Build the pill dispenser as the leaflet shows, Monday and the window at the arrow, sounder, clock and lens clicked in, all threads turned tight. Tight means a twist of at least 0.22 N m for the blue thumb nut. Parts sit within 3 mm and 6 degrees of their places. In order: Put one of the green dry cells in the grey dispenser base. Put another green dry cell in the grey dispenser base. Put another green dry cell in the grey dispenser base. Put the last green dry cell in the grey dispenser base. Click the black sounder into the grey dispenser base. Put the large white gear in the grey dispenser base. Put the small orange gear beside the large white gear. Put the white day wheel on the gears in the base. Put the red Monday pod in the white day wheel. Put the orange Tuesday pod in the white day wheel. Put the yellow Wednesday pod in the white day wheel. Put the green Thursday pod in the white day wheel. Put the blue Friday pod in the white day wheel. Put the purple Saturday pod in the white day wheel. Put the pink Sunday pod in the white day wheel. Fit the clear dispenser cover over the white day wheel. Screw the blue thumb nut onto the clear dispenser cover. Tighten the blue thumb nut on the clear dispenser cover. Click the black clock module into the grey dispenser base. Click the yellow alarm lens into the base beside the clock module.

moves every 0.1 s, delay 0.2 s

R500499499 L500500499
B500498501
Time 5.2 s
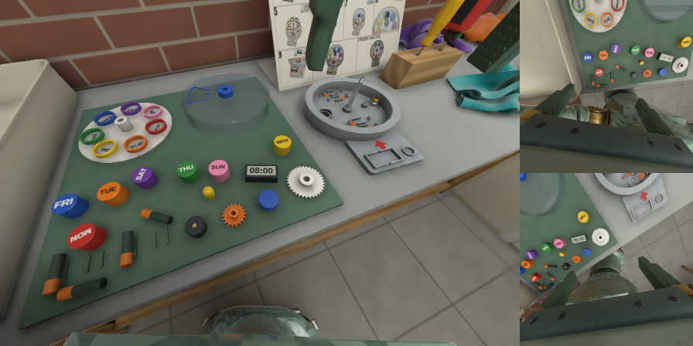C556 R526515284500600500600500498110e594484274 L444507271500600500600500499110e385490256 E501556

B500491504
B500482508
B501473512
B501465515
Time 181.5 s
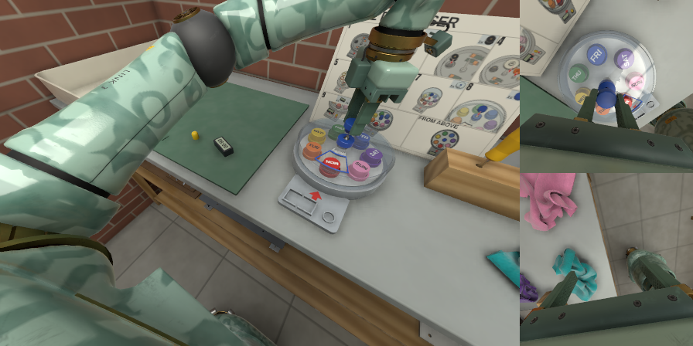C550 R637531203500600500448500415110e586482152 L549556329500600500498500400032e480520326 E532550

hold
L500505499
L500509499
L500509499
L499506499
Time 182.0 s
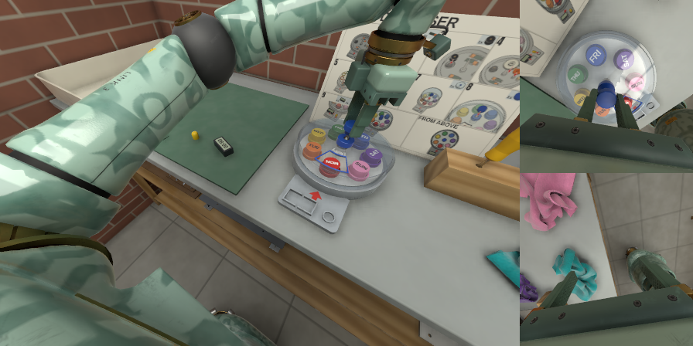C550 R637531203500600500448500415110e586482152 L549558329500600500498500400032e480522326 E532550

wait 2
L499502499
L499501499
L500501500
L501502500
hold
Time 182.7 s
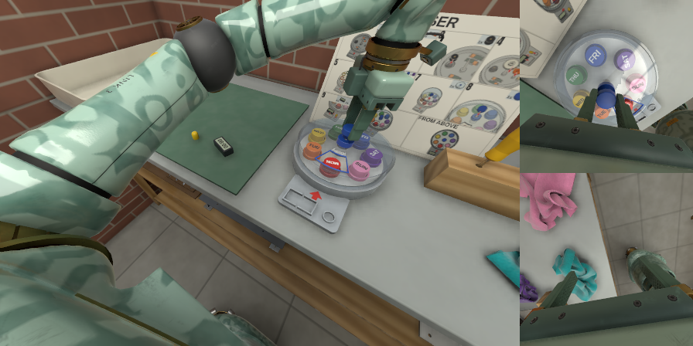C550 R637531203500600500448500415110e586482152 L549559329500600500498500400032e480522326 E532550

hold
hold
L501502499499522500506
L500502499499544500500
L500502499499553500500
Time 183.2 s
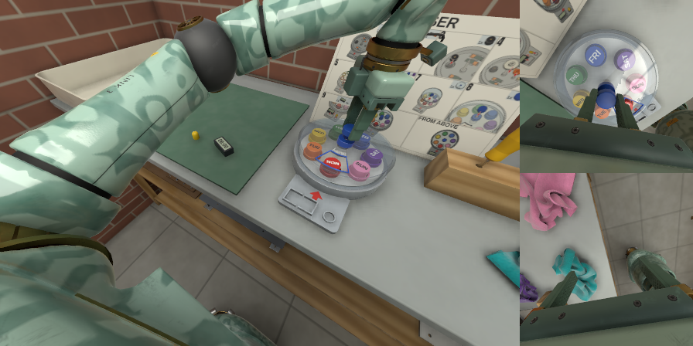C550 R637531203500600500448500415110e586482152 L550559329500600500485500401032e480522326 E532550

L500502499500554500500
L500502499500554499500
L500502499499554500500e498497500
L500502499500554500500
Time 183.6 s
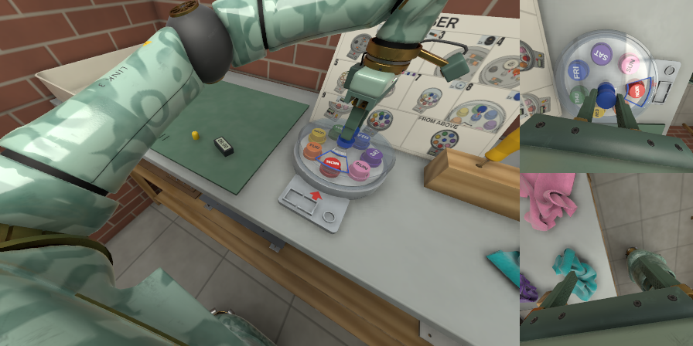C550 R637531203500600500448500415110e586482152 L549559329500600500419500441032e479518326 E532550

L500502499500554499500
L499502499499554500500
L499502500500555500500
L499502500500555499500
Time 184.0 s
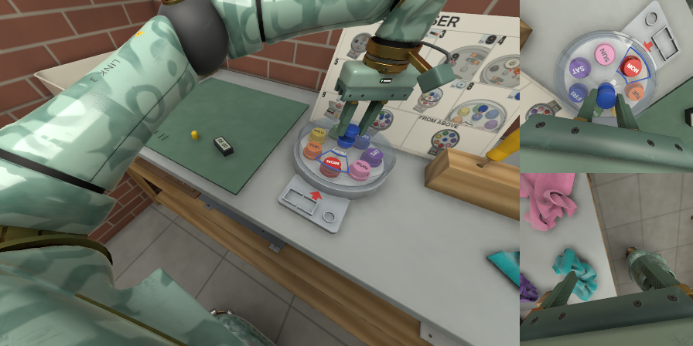C550 R637530203500600500448500415110e586481152 L549559328500600500402500517032e478515325 E532550

L499502500499554500500
L499502500499554500500
L499502500499554500500
L500502501499554499500
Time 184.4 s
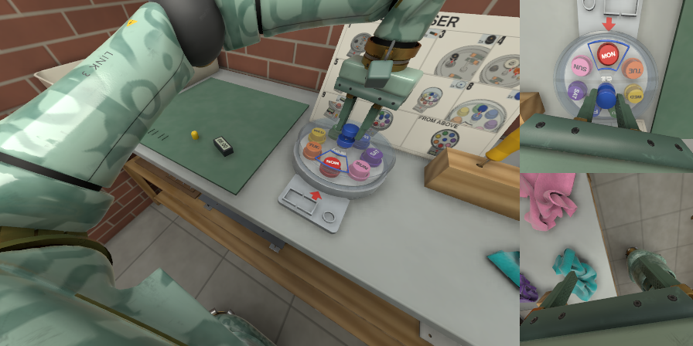C550 R637531203500600500448500415110e586481152 L549559328500600500445500583032e477512324 E532550

L500502501499554499500
L500502501500554500500
L500502501500554500500
L500502501499554500500
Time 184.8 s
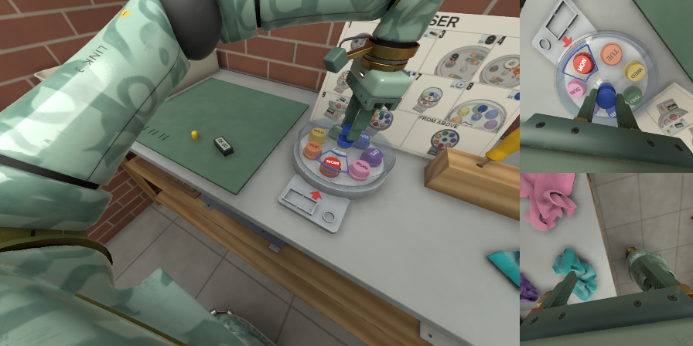C550 R637530203500600500448500415110e586481152 L549559329500600500522500598032e477509324 E532550

L500501501499554500500
L500501501500554500500
L501501501500554500500
L501500501500554500500
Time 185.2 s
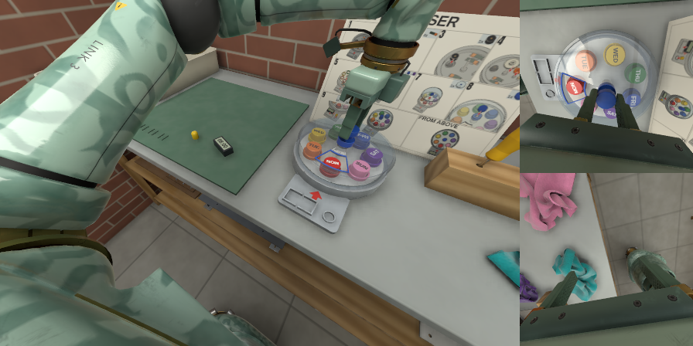C550 R637531203500600500448500415110e586481152 L549559329500600500585500552032e477508323 E532550

L501499501500554500500
L501498501500554500500
L501497501500550500500
L501497501500531500500
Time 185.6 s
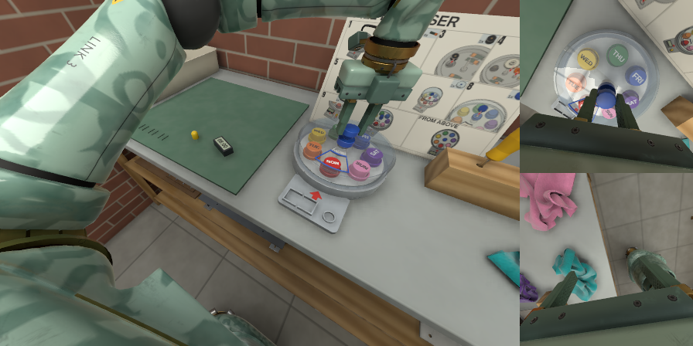C550 R637530203500600500448500415110e586481152 L549559329500600499597500474032e477506322 E532550

L501497501501511500500
L500497501501502499500
hold
hold
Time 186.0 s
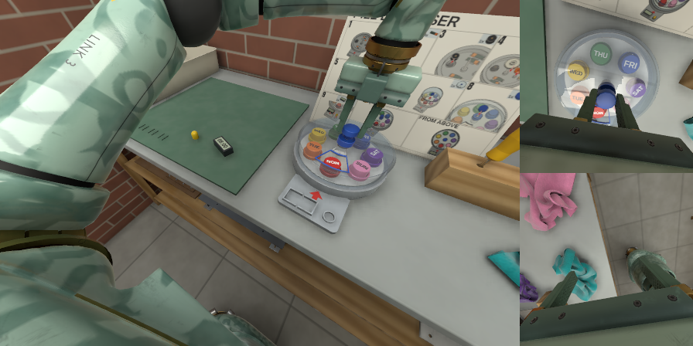C550 R637530203500600500448500415110e585481152 L549559329500600500586500448032e478506321 E532550

L500497501500500500512
hold
hold
hold
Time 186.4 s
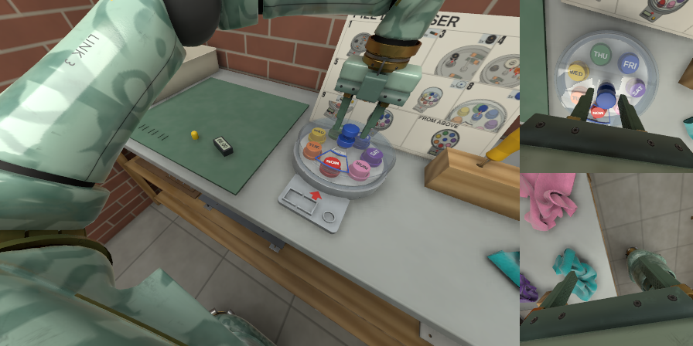C550 R637530203500600500448500415110e586481152 L549558329500600500585500448044e478506321 E532550

L500500499500496500500
L499500499500477500500e499506503
L499501500501458500500
L499501500501449500500
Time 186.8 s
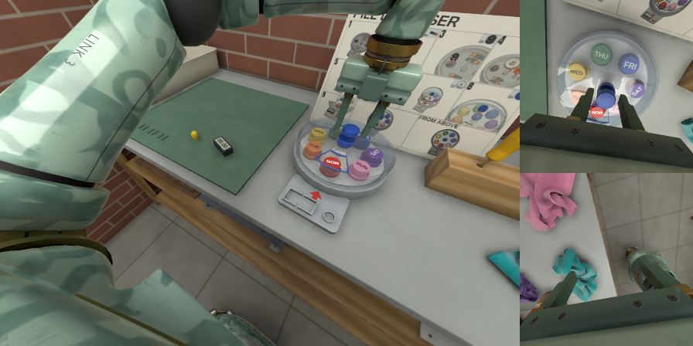C550 R637531203500600500448500415110e586482152 L549558329500600499592500461044e478506322 E532550

L499500499500447500500
L498500499500446500500
L498500500501447500500
L499499499501447500500
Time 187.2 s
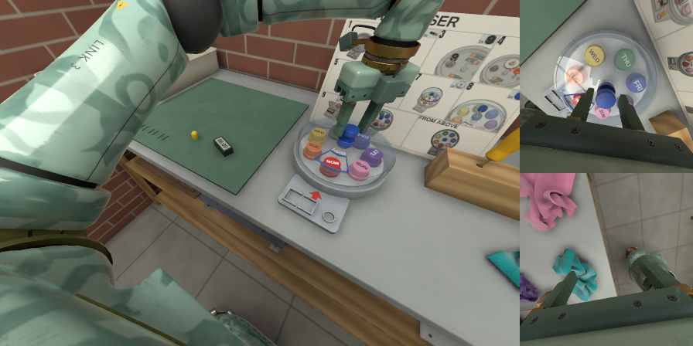C550 R637531203500600500448500415110e586482152 L549559329500600500592500538044e477508323 E532550

L499499498500447500500
L499499499500447500500
L499499499500447500500
L500500498500447500500
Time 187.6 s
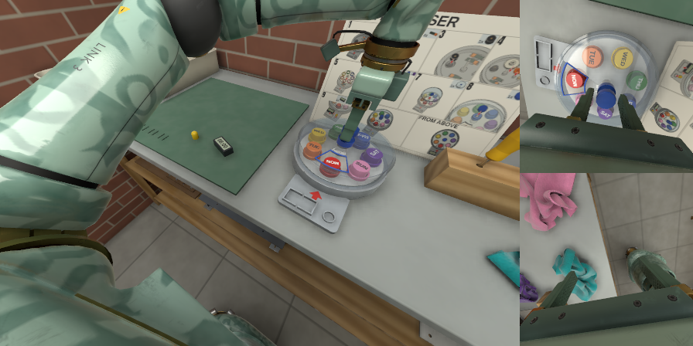C550 R637531203500600500448500415110e586482152 L548559329500600500537500593044e477509323 E532550

L500500498501446500500
L500499499501446500500
L500499499500447500500e501507502
L500500499500447500500
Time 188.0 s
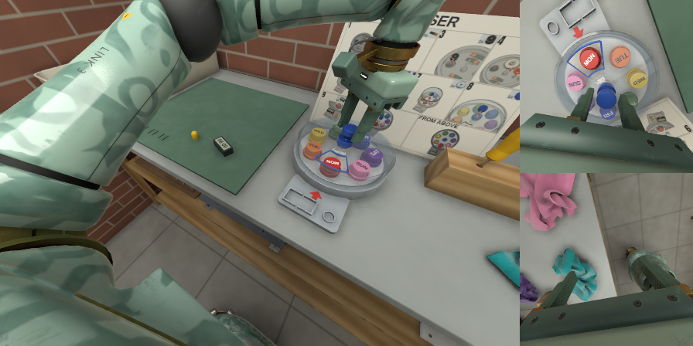C550 R637531203500600500448500415110e586482152 L549559328500600500458500591044e477511324 E532550

L500500499500447500500
L500500499500447500500
L500500499500447501500
L501499499500447501500
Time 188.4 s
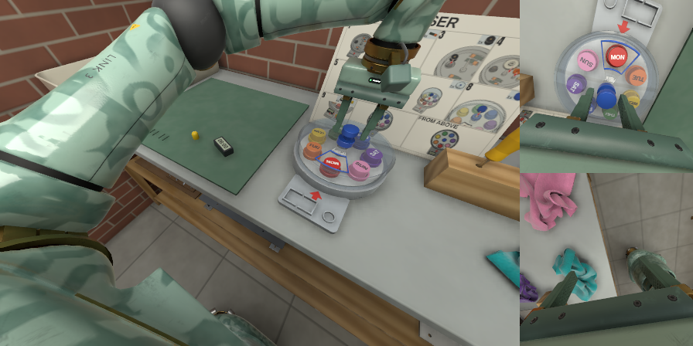C550 R637531203500600500448500415110e586482152 L549559328500600500406500533044e478514325 E532550

L501499500500447500500e503509502
L501500500501447500500
L500500500501447501500
L500499500500447500500
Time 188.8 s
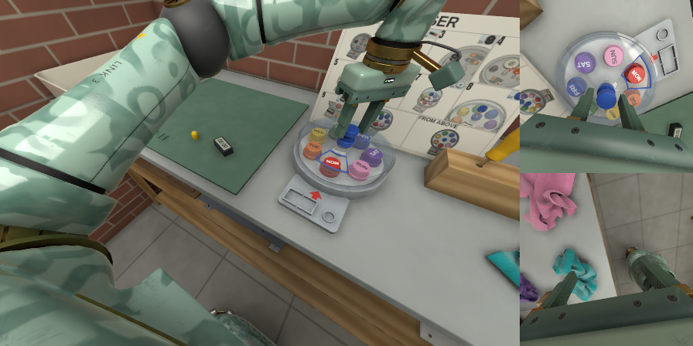C550 R637530203500600500448500415110e586481152 L549559328500600500411500455044e479517325 E532550

L500499500500447500500
L500500501500446500500
L500500500500450500500
L500499500500469500500
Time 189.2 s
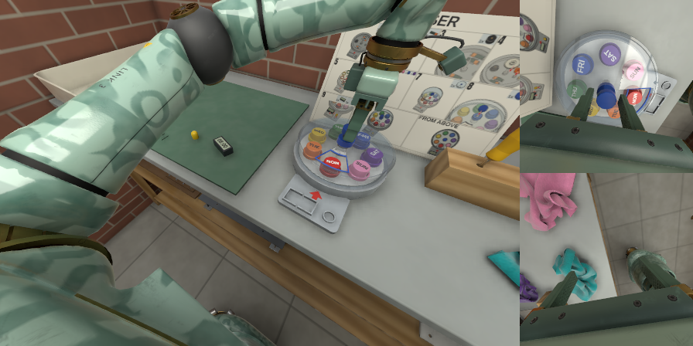C550 R637530203500600500448500415110e586481152 L549558328500600500461500408044e479519326 E532550

hold
hold
L499500499
hold
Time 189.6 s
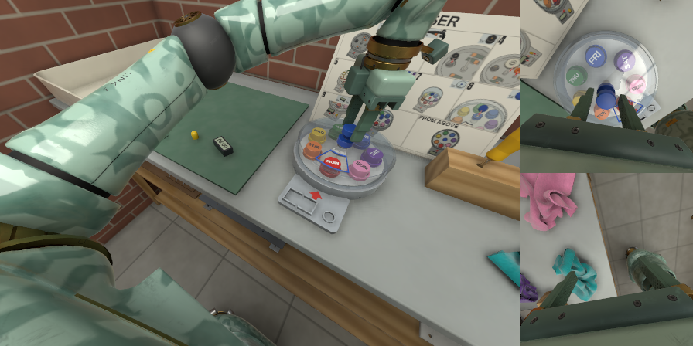C550 R637530203500600500448500415110e585481152 L550559329500600500498500400044e480521326 E532550

L499500500500500500485
hold
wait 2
L500499499500504500496
L500500499500522500500
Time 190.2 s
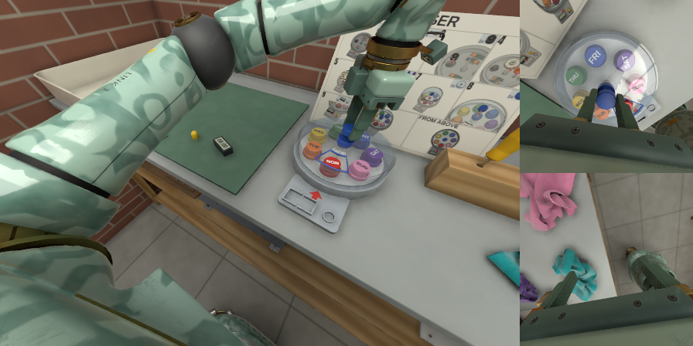C550 R637530203500600500448500415110e586481152 L549559329500600500498500400032e480521326 E532550

L500500499500542500500e500496499
L499500499500551500500
L499500499500553500500
L499500499500554500500
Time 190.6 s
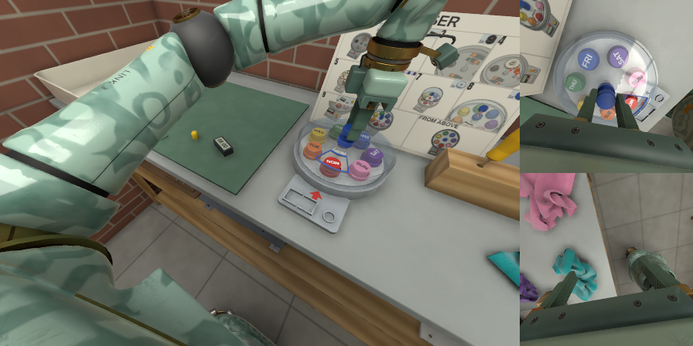C550 R637531203500600500448500415110e586482152 L550559328500600500457500410032e479520326 E532550

L499500499500554500500
L499500500500553500500
L499500500500553500500
L499500500500553500500
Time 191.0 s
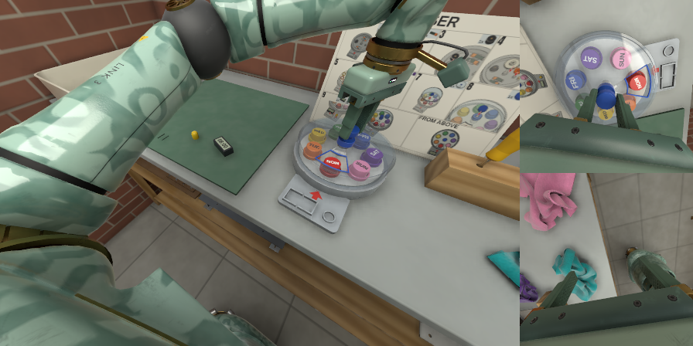C550 R637531203500600500448500415110e586482152 L549559328500600500405500469032e478516325 E532550

L499500500500553499500
L499500501500553499500
L499500501500553500500
L500500501500554500500e499497499
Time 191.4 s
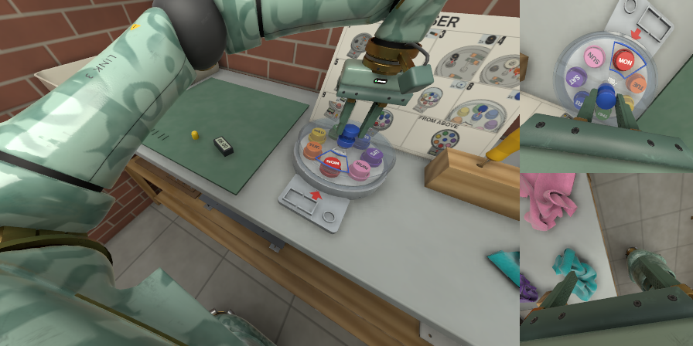C550 R637531203500600500448500415110e586482152 L549559328500600500412500547032e477513325 E532550

L500500501499554499500
L500500501499553499500
L500500501500553499500
L500500501500553500500
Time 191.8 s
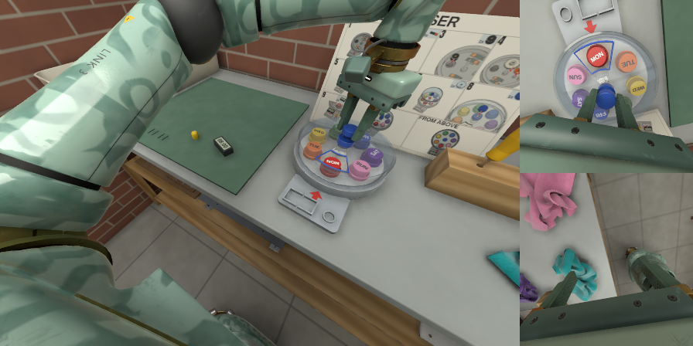C550 R637530203500600500448500415110e586481152 L548559328500600500473500596032e477511324 E532550

L501500501499553500500
L501500501499553500500
L501500500500554500500
L501500500500554500500
